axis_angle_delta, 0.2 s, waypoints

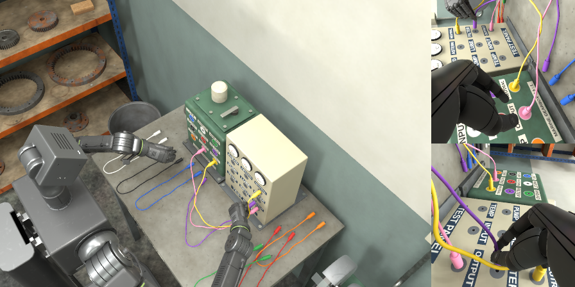R 552 -208 142, 81 13 -57, -1 98 21, 0, tips 12 32 105, 14 47 106, 6 38 53, -9 35 47, -18 35 43. L 465 140 156, 71 21 -67, -28 96 0, 9, tips 12 -24 104, 13 -55 105, 5 -37 63, -8 -34 56, -18 -32 50. Base. Camera 74 -689 1464, 35 47 -81, 80 -60 -1

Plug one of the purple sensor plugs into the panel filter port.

right position: 0.0 0.0 0.0; thumb: 0.2 1.0 -0.3; index: 0.1 -1.0 -0.4; middle: 0.0 0.0 0.0; ring: 0.1 -0.1 0.1; little: 0.1 -0.1 0.1
left position: -0.5 -5.0 0.0; rotation: -0.20 -0.37 0.91 0.8; gripper: 0.9; thumb: 0.0 0.0 0.1; index: 0.0 0.0 0.0; middle: 0.0 0.0 0.0; ring: 0.0 -0.1 -0.1; little: 0.0 -0.1 0.0
base: 0.0 0.0 0.0
